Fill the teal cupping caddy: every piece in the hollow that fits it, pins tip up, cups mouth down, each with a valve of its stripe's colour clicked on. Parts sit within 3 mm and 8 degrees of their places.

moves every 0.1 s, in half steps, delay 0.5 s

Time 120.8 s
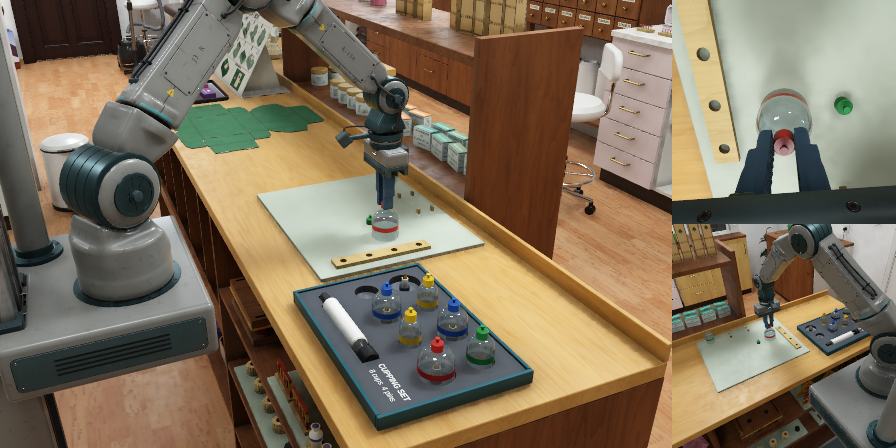C527 R525646563500600500462500593017e465531531

R500526500
hold
hold
R500500500
R500472500
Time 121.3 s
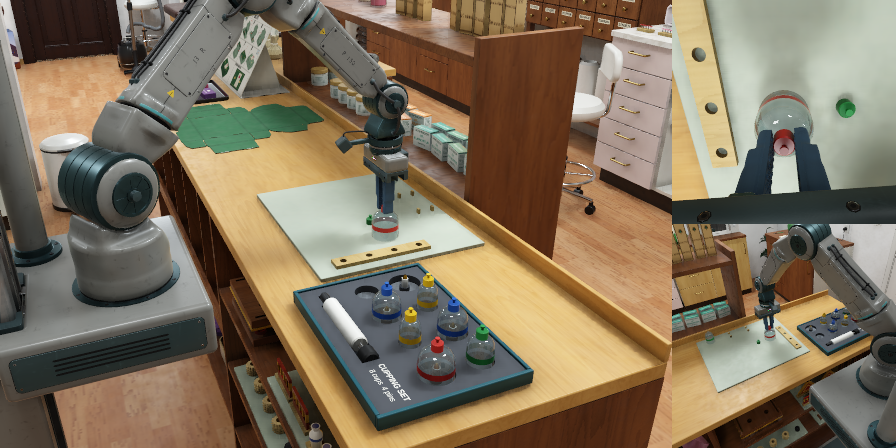C527 R525647563500600500462500593017e466532532

R501438493
R499420478
R503436448
R509462419
R511482403
R509494399
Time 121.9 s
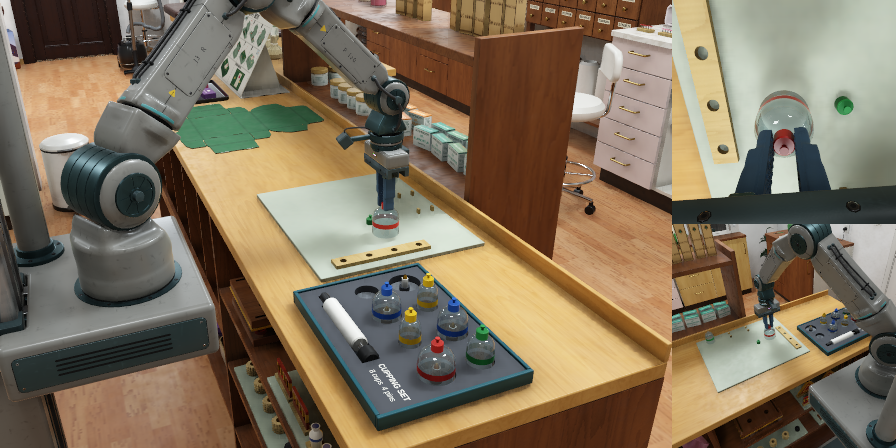C527 R525641562500600500462500593017e464529530

R510500401
R510502401
R509508399
R508514402e512494468
R507524415e519500478
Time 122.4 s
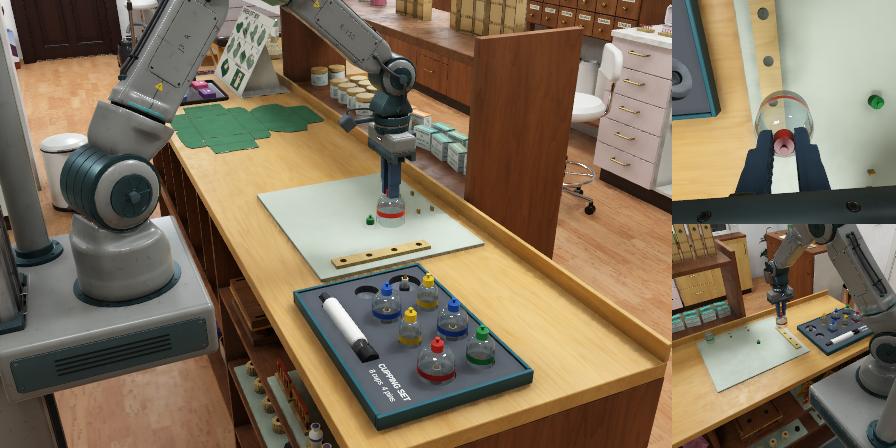C527 R527631542500600500462500593017e462520517

R507534433
R504538456
R503534477
R500520491
hold
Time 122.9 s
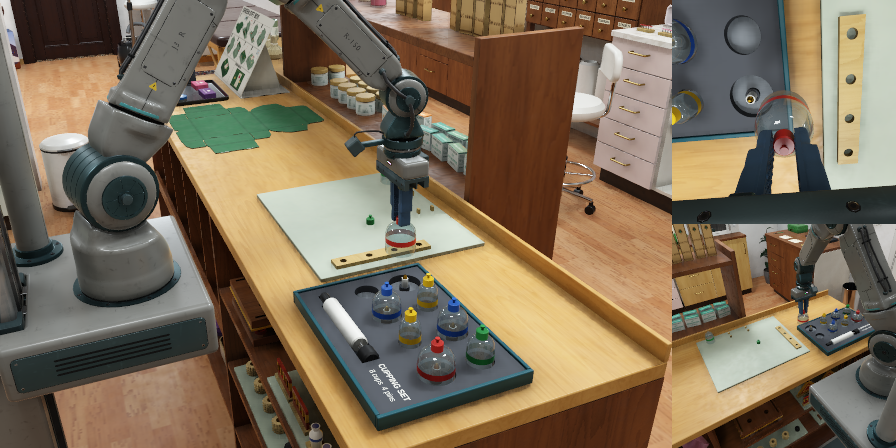C527 R530635516500600500462500593017e465517508

R500500500
hold
hold
R501506502
R501512502
